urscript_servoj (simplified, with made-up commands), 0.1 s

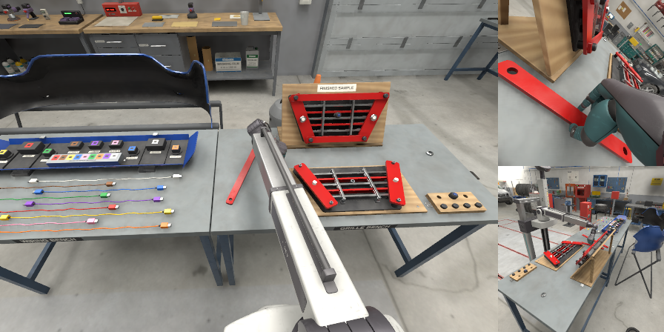R joints -7 81 299 -37 -87 101, 830 -21 6, 1 0 -100, -1 -100 0, 10, tips 15 24 122, 15 66 123, 6 33 80, -8 30 72, -17 30 63. Torso joints 695. Base. Head -3 47. Camera 35 167 803, 68 -4 -73, -5 -100 0
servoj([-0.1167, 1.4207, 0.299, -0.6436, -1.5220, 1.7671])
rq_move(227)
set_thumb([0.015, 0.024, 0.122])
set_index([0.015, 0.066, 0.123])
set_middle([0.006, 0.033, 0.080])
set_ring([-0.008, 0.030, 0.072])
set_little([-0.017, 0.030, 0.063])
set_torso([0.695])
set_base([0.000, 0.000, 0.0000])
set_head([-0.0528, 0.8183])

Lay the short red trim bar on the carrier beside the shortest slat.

servoj([-0.1178, 1.4738, 0.293, -0.6487, -1.5632, 1.7328])
rq_move(255)
set_thumb([0.016, 0.038, 0.118])
set_index([0.017, 0.054, 0.120])
set_middle([0.007, 0.032, 0.076])
set_ring([-0.008, 0.029, 0.068])
set_little([-0.016, 0.030, 0.061])
